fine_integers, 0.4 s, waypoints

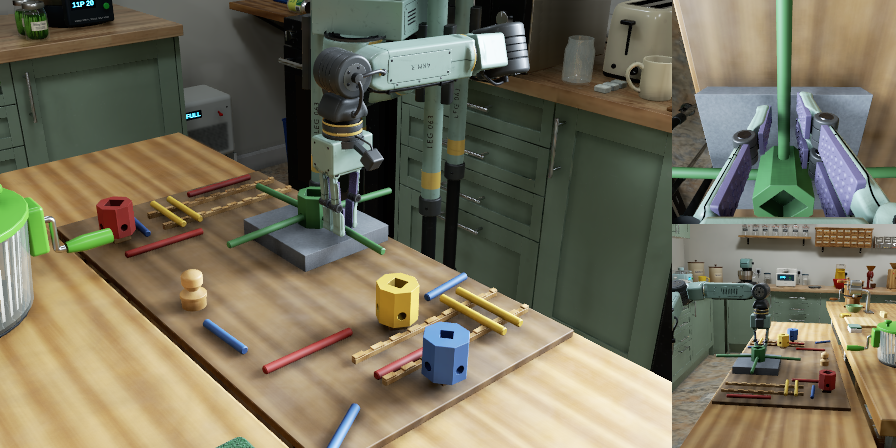R 658 147 74, 0 0 -100, 88 -48 0, 23. Base. Camera 1746 595 621, -83 -35 -43, -39 92 -1
65771,14669,7426,26990,16049,-22,2313,0,0,0

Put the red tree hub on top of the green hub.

67900,12592,10292,27298,15518,-26,2816,-1,-3,2
